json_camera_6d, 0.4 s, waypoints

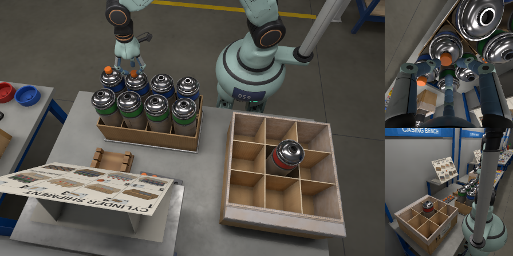R -237 -232 936, -5 51 86, 9 86 -50, 36, tips 0 -26 146, 23 13 146, -22 13 146. Base. Camera 1083, 0 -47 -88
{"arm": {"position": [-0.237, -0.232, 0.936], "rotation": [0.995, -0.049, 0.085, 0.086, 0.861, -0.501], "gripper": 0.036, "thumb": [0.000, -0.026, 0.146], "index": [0.023, 0.013, 0.146], "middle": [-0.022, 0.013, 0.146]}, "base": [0.000, 0.000, 0.000]}

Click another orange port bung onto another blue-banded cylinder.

{"arm": {"position": [-0.219, -0.162, 0.874], "rotation": [0.995, -0.051, 0.085, 0.087, 0.862, -0.500], "gripper": 0.040, "thumb": [0.000, -0.028, 0.147], "index": [0.024, 0.014, 0.146], "middle": [-0.024, 0.013, 0.147]}, "base": [0.000, 0.000, 0.000]}
